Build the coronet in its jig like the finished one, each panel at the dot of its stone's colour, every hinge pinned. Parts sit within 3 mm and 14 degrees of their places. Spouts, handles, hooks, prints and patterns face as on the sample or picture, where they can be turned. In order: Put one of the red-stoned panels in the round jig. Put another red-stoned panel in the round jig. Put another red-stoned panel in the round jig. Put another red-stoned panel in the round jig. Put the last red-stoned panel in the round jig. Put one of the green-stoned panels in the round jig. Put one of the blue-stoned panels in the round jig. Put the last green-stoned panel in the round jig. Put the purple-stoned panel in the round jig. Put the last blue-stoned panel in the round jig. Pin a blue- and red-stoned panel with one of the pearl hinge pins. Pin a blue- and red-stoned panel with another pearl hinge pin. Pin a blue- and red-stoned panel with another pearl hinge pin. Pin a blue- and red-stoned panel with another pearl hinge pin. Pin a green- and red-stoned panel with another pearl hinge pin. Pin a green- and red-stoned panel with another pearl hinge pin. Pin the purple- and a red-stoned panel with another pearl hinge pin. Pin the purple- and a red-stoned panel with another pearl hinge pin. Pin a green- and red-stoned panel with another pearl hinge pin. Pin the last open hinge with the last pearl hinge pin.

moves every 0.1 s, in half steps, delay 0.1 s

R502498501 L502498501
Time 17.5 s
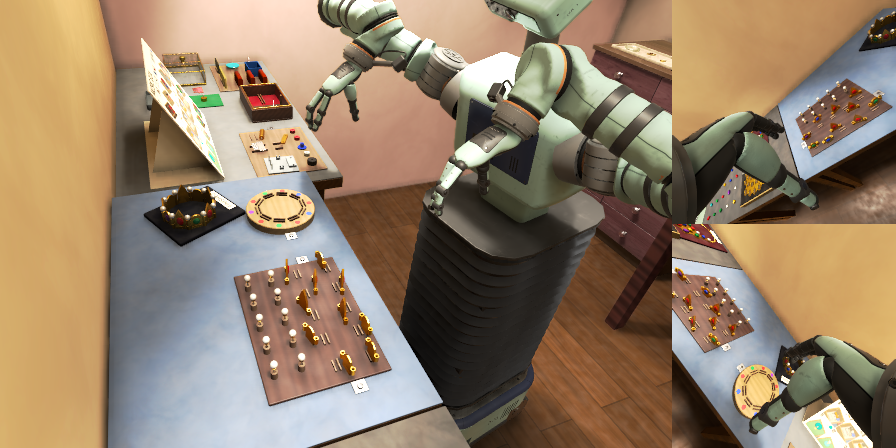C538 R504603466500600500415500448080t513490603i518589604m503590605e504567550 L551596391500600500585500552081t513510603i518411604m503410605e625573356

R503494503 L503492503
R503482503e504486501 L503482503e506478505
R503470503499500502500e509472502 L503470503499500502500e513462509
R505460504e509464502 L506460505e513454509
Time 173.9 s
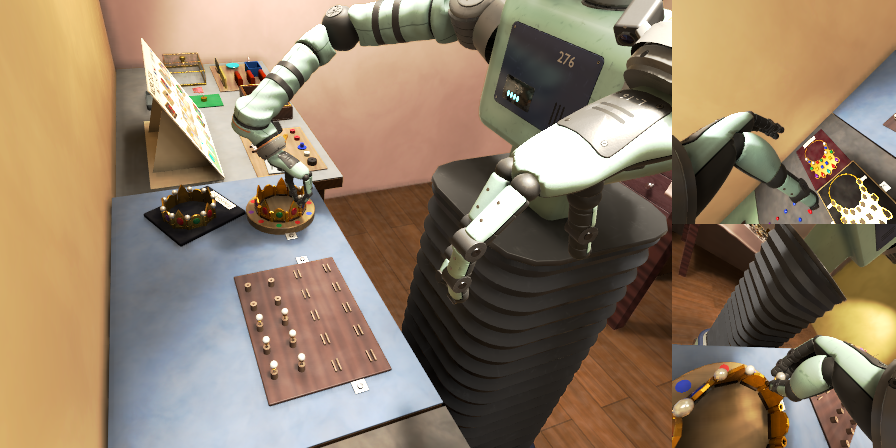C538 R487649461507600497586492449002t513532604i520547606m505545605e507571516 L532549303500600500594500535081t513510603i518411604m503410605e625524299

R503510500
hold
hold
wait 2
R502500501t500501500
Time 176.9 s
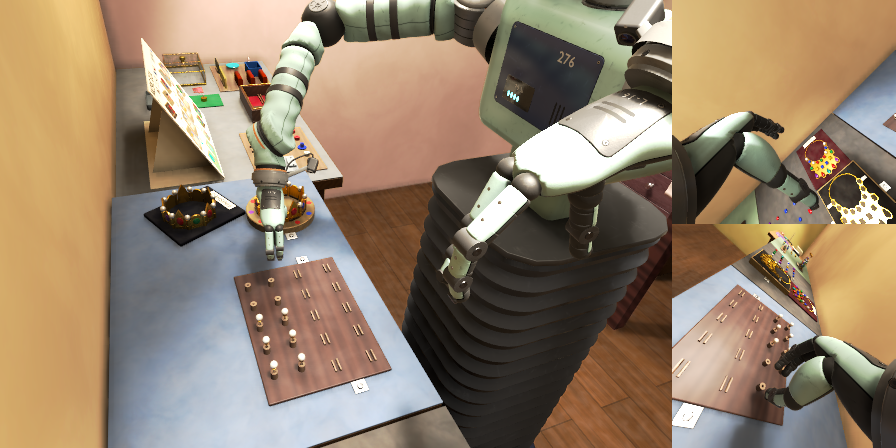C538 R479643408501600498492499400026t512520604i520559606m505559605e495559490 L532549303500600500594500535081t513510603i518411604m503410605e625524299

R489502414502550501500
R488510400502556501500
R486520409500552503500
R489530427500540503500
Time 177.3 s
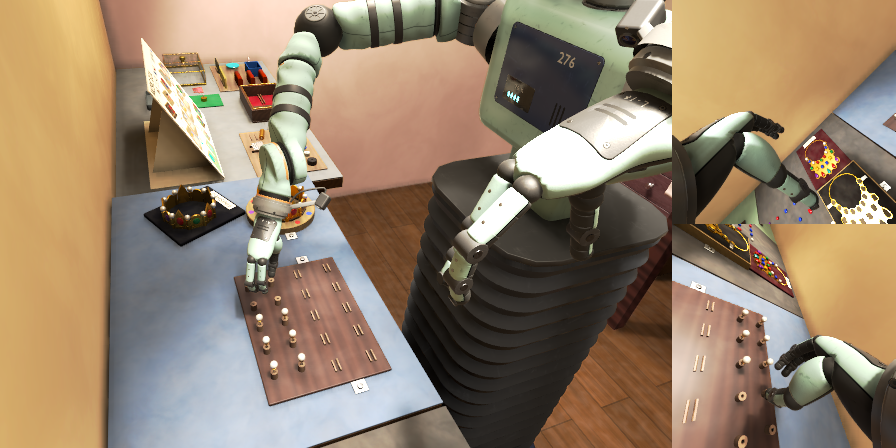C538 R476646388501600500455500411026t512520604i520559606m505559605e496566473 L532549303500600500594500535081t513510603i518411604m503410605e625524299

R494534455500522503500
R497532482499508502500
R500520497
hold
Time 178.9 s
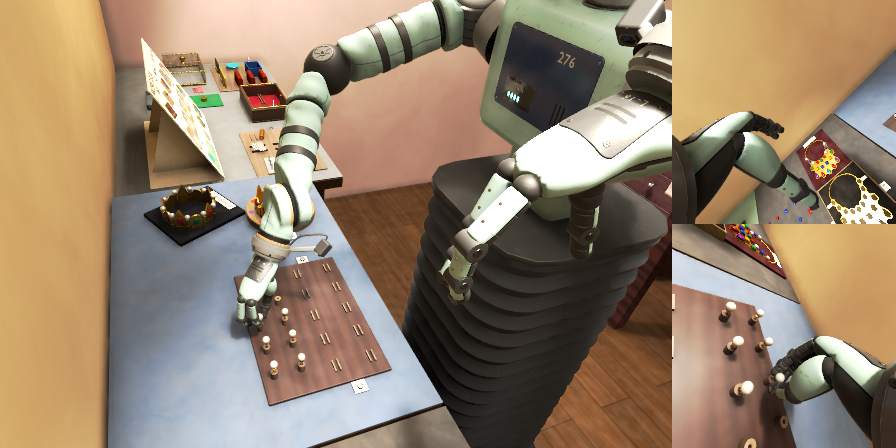C538 R475656381500600500446500416006t513529604i520547606m505548605e500576464 L532549303500600500594500535081t513510603i518411604m503410605e625524299

Ri499497499m500499499
Rt500501499i500496499
hold
hold
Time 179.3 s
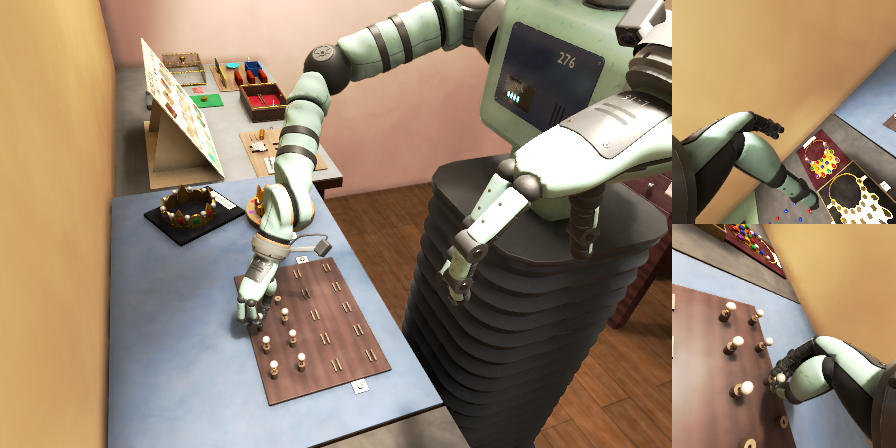C538 R475656381500600500446500416003t512530604i521545605m505547605e500576464 L532549303500600500594500535081t513510603i518411604m503410605e625524299

R503494503
R503478503
R502460507i499499500
R502444523500496500500i499502500e481456526
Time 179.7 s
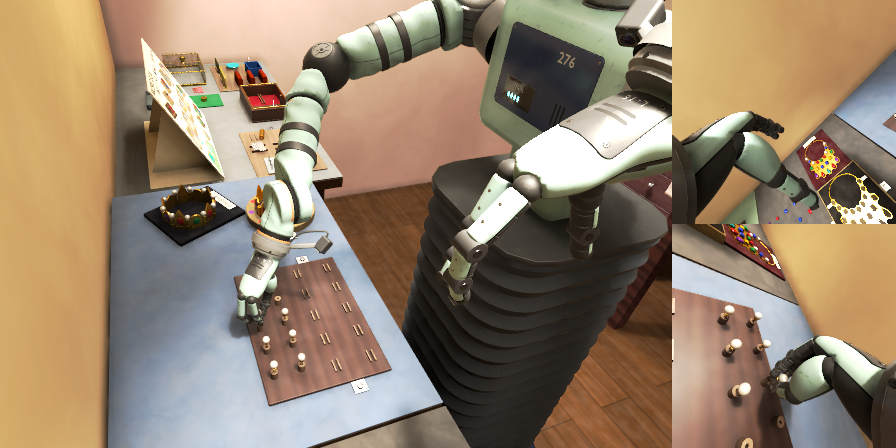C538 R475652382500600500446500416002t513530603i520544605m505547604e499574466 L532549303500600500594500535081t513510603i518411604m503410605e625524299

R503436542500490500500
R506446573499482502500
R509462600497472500500
R510478611497466500500t500499501i501501500m500499501
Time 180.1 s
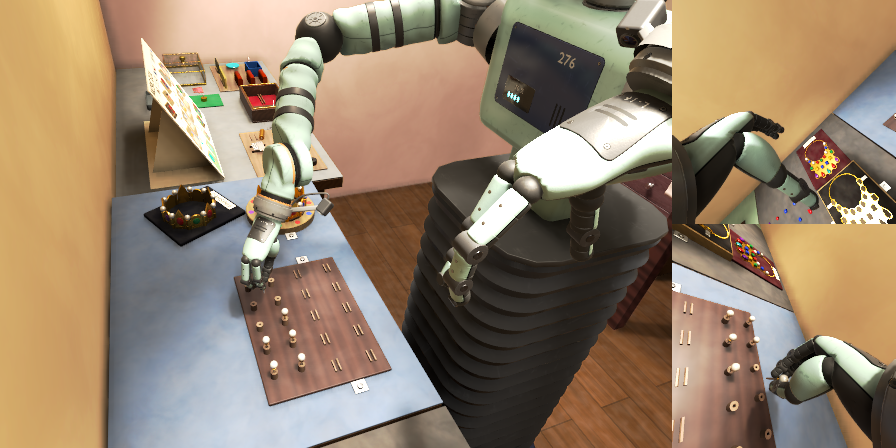C538 R476641396499600499458499409003t513531603i519546605m505547604e495563482 L532549303500600500594500535081t513510603i518411604m503410605e625524299

R510488611499464502500m500501500
R510494596500468500500m499500500e501432545
R509498579500472497500t500501500e500430518
R505498571498476499500m500499500
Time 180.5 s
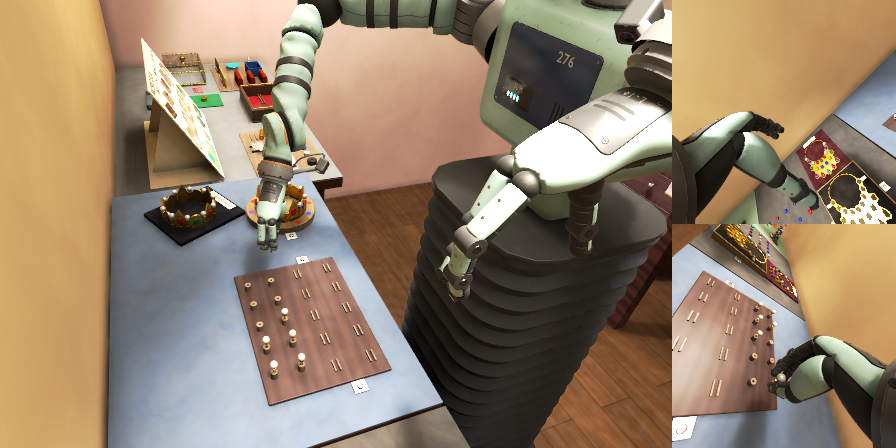C538 R478640417499600498481497402004t512530604i520546605m505547605e495550495 L532549303500600500594500535081t513510603i518411604m503410605e625524299

R505498580499472502500i499500500
R509500600499466502500t500501500
R509498616497462500500
R509500616494464500500
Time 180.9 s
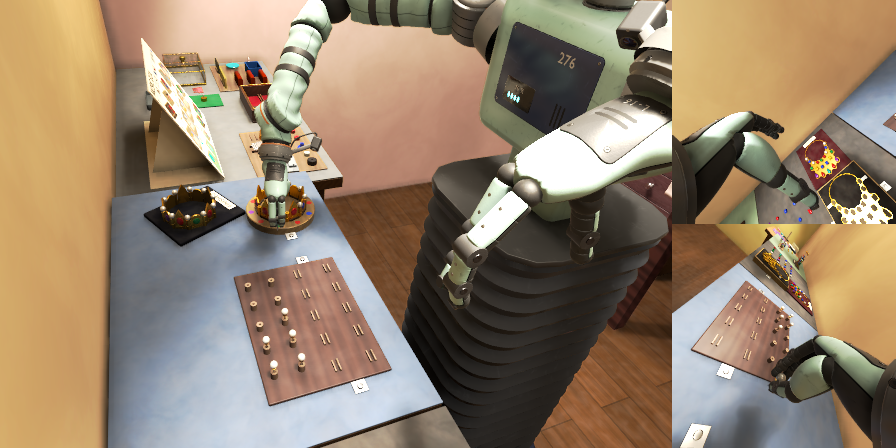C538 R479640437498600496505496400004t512530604i520547605m505547605e504558516 L532549303500600500594500535081t513510603i518411604m503410605e625524299

R509506603496472499500t500501500i500499500e545518565
R506512585500480500500
R504518554500488500500
R502524525500494500500t500502499m500499500
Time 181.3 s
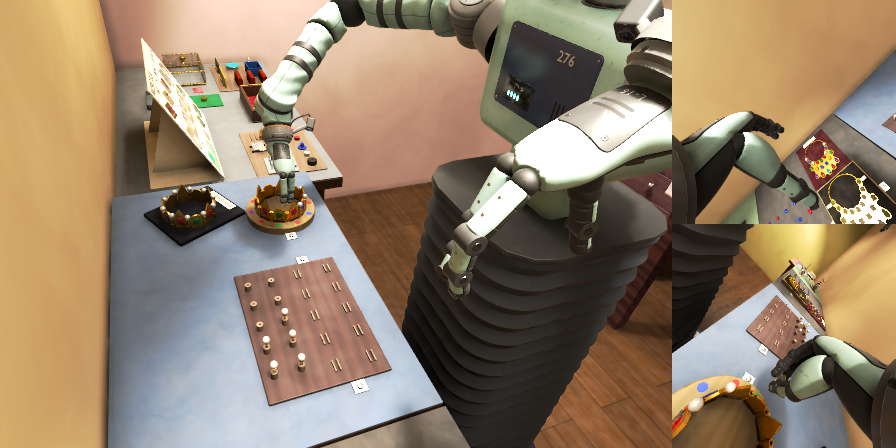C538 R480643455499600493521494402003t512531605i520546605m505547605e512561527 L532549303500600500594500535081t513510603i518411604m503410605e625524299

R502520510
hold
Rt500501500i500499500
hold
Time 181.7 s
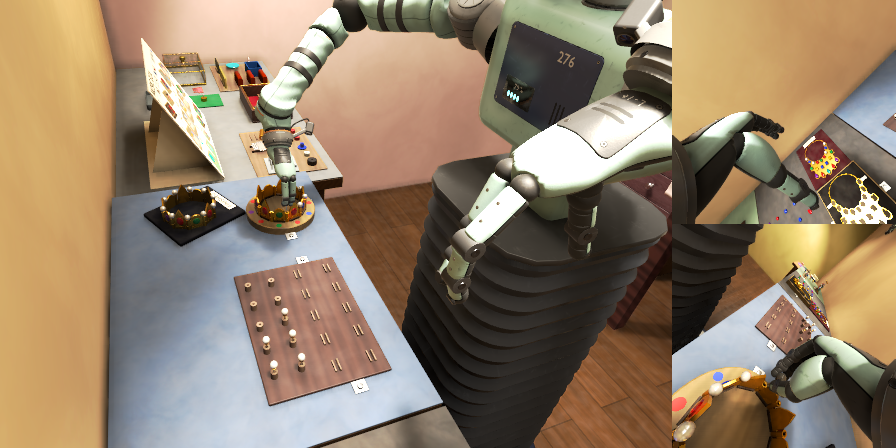C538 R480646456499600494522494403003t513531604i520546605m505547605e512563527 L532549303500600500594500535081t513510603i518411604m503410605e625524299

hold
hold
R500498500497500497500
R501502498495500496500m500499500
